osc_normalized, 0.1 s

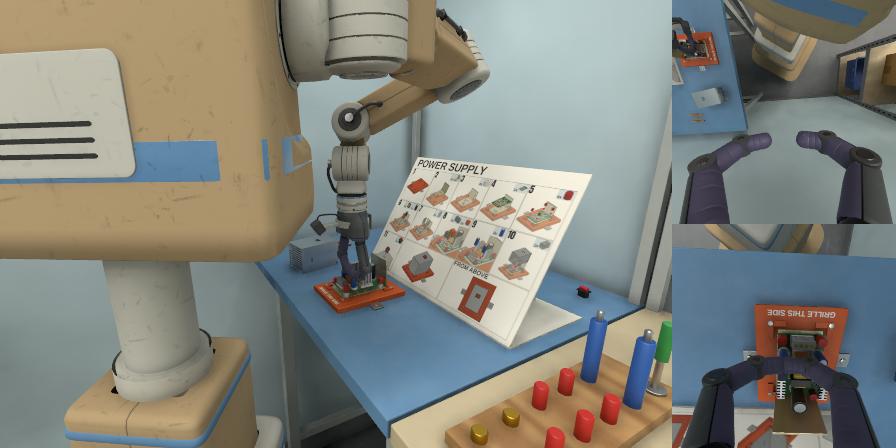R 268 -249 45, 1 0 -100, 84 54 1, 0, tips 0 -6 128, 0 4 129. L 265 138 427, 0 0 -100, -51 86 0, 25, tips 0 21 130, 0 -20 130. Base. Camera -399 -294 350, 96 11 -27, 11 -99 -3

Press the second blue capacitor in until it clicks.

[0.000, -0.001, 0.021, 0.000, 0.000, 0.000, 1.00, 0.000, -0.030, 0.029, 0.000, 0.025, 0.050, 0.000, 0.000, 0.000, 0.000, 0.000, 0.000, 0.61, 0.000, 0.000, 0.000, 0.000, 0.000, 0.000, 0.000, 0.000, 0.000]
